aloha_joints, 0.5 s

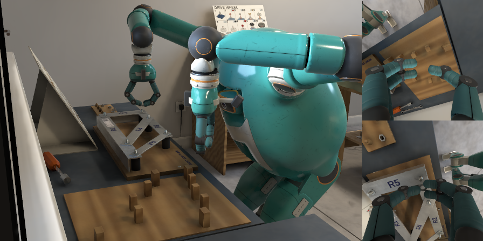R joints 128 83 -87 134 105 -81 -89, 382 -193 78, 0 0 -100, -97 24 0, 5, tips 0 -13 130, 12 9 131, -12 10 131. L joints 145 108 -106 112 -72 92 91, 430 402 137, 0 -1 -100, 51 86 -1, 19, tips 0 19 129, 12 -18 131, -12 -17 130. Torso joints 356. Base. Camera 830 1262 504, -36 -88 -30, -93 37 1
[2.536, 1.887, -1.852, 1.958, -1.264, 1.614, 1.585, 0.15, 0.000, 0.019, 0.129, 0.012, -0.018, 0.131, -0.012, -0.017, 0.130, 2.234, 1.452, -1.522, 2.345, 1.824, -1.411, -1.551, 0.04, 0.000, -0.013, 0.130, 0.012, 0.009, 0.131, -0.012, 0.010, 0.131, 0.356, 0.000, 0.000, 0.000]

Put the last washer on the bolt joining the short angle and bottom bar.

[2.536, 1.887, -1.852, 1.958, -1.264, 1.614, 1.584, 0.15, 0.000, 0.019, 0.129, 0.012, -0.018, 0.131, -0.012, -0.018, 0.131, 2.202, 1.472, -1.534, 2.348, 1.787, -1.396, -1.572, 0.00, 0.000, -0.008, 0.127, 0.012, 0.005, 0.129, -0.012, 0.006, 0.129, 0.356, 0.000, 0.000, 0.000]
